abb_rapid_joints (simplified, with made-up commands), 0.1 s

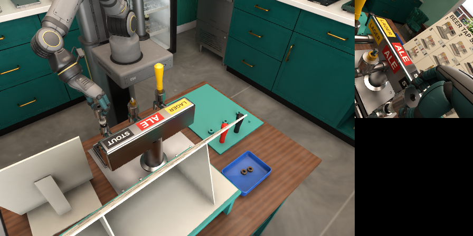R joints 55 25 3 89 40 61 -90, 419 -295 256, -1 3 -100, 94 34 0, 28, tips 12 18 104, 20 59 105, 5 58 105. Torso joints 553. Base. Camera 968 -458 747, -54 46 -71, 63 77 2
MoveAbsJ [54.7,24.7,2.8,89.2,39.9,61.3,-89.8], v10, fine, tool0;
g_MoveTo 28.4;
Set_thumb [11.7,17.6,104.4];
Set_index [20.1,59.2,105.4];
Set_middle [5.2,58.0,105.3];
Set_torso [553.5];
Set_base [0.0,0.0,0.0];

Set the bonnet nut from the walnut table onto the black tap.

MoveAbsJ [54.8,25.2,2.9,90.0,40.2,60.4,-90.7], v40, fine, tool0;
g_MoveTo 13.8;
Set_thumb [14.7,34.6,100.4];
Set_index [19.0,51.0,103.3];
Set_middle [4.6,50.7,103.3];
Set_base [0.1,0.0,0.0];
